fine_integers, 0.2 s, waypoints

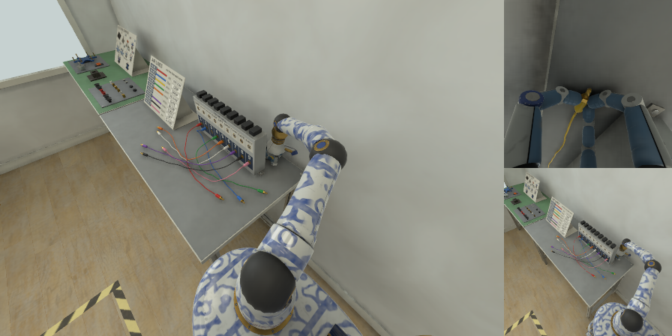R 465 -460 852, 15 -1 -99, 13 99 1, 7, tips 0 -19 132, 6 4 133, -7 5 132. Base. Head -42 48. Camera -2 98 1594, 50 -45 -74, -67 -74 0
46542,-45980,85212,2029,29869,30,737,0,-1877,13181,609,422,13252,-712,529,13247,0,0,0,-7342,8366

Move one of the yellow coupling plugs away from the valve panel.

46226,-45967,85596,2035,29873,57,0,0,-1176,12798,-270,-111,12545,190,-106,12494,2,-11,1,-7342,8366
